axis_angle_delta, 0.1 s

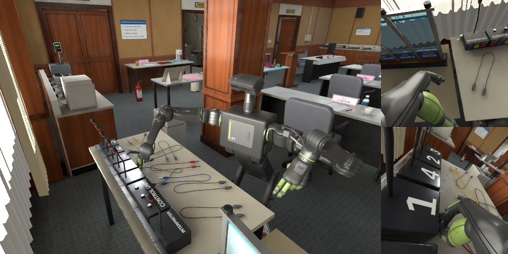R 476 -476 843, 9 -11 -99, -56 -83 4, 7, tips 13 35 124, 30 55 126, 8 59 126, -10 43 56, -22 42 51. L 377 343 1079, -33 -36 -87, -94 -1 35, 96, tips 15 12 123, 23 -106 124, 6 -106 125, -10 -40 66, -21 -39 60. Base. Camera 1167 527 1642, -70 -59 -40, -65 76 0

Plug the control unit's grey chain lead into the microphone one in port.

right position: 1.5 0.3 0.2; rotation: 0.06 -0.82 0.57 1.2; gripper: 0.0; thumb: 0.6 3.4 -1.6; index: -1.1 -1.8 -0.9; middle: -0.3 -1.7 -0.9; ring: 0.0 0.0 0.0; little: 0.0 0.0 0.0
left position: 0.0 0.1 0.0; thumb: 0.0 0.0 0.0; index: -0.1 0.0 0.0; middle: 0.0 0.0 0.0; ring: 0.0 0.0 0.0; little: 0.0 0.0 0.0
base: 0.0 0.0 0.0
